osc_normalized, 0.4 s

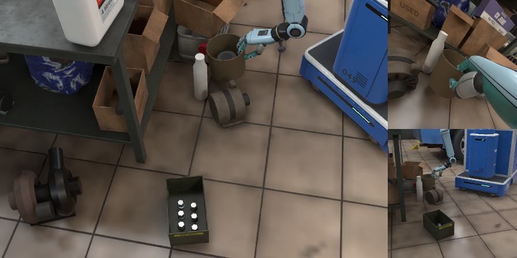R 557 -378 175, 20 -13 -97, 58 -78 22, 0, tips 23 70 136, 25 82 150, 5 83 151, -15 91 146, -34 89 130. Camera 1464 654 1604, -29 -49 -82, -83 56 -4

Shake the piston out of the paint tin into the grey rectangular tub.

[-0.003, 0.005, 0.005, 0.000, 0.000, 0.000, 1.00, 0.000, 0.000, 0.000, 0.000, 0.000, 0.000, 0.000, 0.000, 0.000, 0.000, 0.000, 0.000, 0.000, 0.000, 0.000]
